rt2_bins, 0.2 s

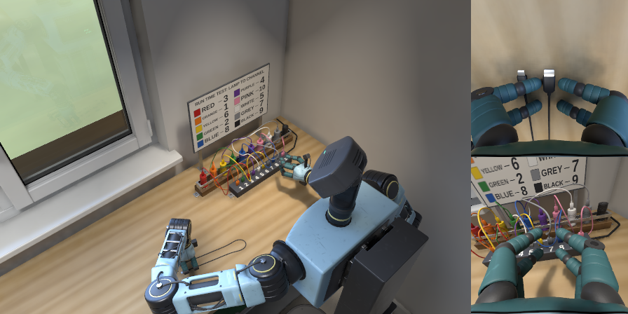R 498 -279 118, 98 -1 -20, -4 -99 -17, 19, tips 19 -18 131, 19 17 131, -19 18 131, -19 -18 131. L 445 277 -7, 0 0 -100, 97 -26 0, 20, tips 19 18 109, 19 -18 109, -19 -18 109, -19 18 109. Base. Camera -267 610 1294, 55 -45 -70, -64 -77 -2

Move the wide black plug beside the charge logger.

0 128 128 128 128 128 128 213 128 128 128 128 128 128 128 128 128 128 128 128 128 128 127 128 128 128 210 128 128 128 128 128 128 128 128 128 128 128 128 128 128 128
